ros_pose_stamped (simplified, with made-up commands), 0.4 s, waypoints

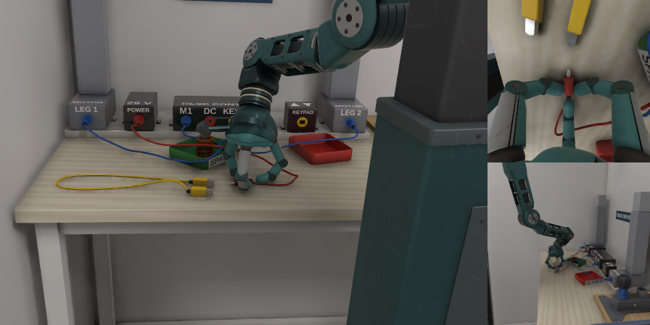R 312 154 778, 1 0 -100, 88 -47 1, 21, tips 0 -17 136, 16 9 136, -18 10 134. Base. Camera -548 377 1189, 90 -22 -38, -22 -97 4
pose: {position: {x: 0.3116, y: 0.1543, z: 0.7779}, orientation: {x: 0.858, y: 0.513, z: 0.003, w: 0.004}}
gripper: {position: 0.0207}
thumb: {thumb_x: 0.0000, thumb_y: -0.0171, thumb_z: 0.1361}
index: {index_x: 0.0158, index_y: 0.0091, index_z: 0.1362}
middle: {middle_x: -0.0178, middle_y: 0.0103, middle_z: 0.1340}
base: {forward: 0.0000, left: 0.0000, turn_left: 0.000}

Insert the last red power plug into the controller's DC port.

pose: {position: {x: 0.3115, y: 0.1546, z: 0.7755}, orientation: {x: 0.858, y: 0.514, z: 0.004, w: 0.002}}
gripper: {position: 0.0026}
thumb: {thumb_x: 0.0000, thumb_y: -0.0128, thumb_z: 0.1341}
index: {index_x: 0.0097, index_y: 0.0055, index_z: 0.1323}
middle: {middle_x: -0.0129, middle_y: 0.0074, middle_z: 0.1329}
base: {forward: 0.0001, left: 0.0000, turn_left: 0.000}
